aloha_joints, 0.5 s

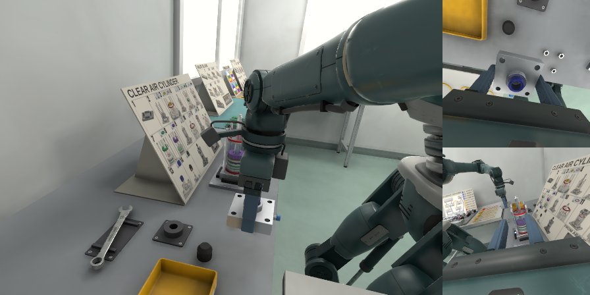R joints 40 70 -67 86 -5 70 -117, 424 -256 967, 12 99 -1, 99 -12 0, 34. L joints 88 55 -108 119 -102 73 63, 381 220 878, 1 0 -100, -5 -100 0, 75. Torso joints 415. Base. Camera 376 608 1143, 16 -92 -37, -98 -20 7
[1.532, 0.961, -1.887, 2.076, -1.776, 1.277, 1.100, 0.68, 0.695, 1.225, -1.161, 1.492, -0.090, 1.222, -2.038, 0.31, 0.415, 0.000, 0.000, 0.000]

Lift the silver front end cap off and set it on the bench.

[1.381, 0.967, -1.943, 1.985, -1.921, 1.139, 1.068, 0.59, 0.693, 1.224, -1.162, 1.491, -0.090, 1.223, -2.041, 0.31, 0.416, 0.000, 0.000, 0.000]
